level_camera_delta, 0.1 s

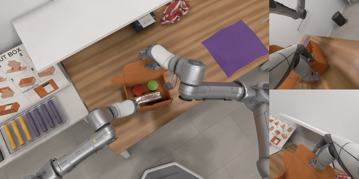R 12 866 414, -45 88 17, -55 -42 72, 11, tips 16 32 133, 17 71 134, 7 47 78, -11 44 69. L -57 1071 278, 3 92 39, -95 14 -27, 23, tips 14 -23 134, 16 -78 135, 7 -47 80, -11 -43 71. Base. Camera 1136, -3 95 32, 100 3 0

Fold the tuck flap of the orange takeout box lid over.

R500507500500500500505t499496501i499502501m500500503r500499503 L500508500500500500497t500499500i500504500m500500500r500500500 B500500500
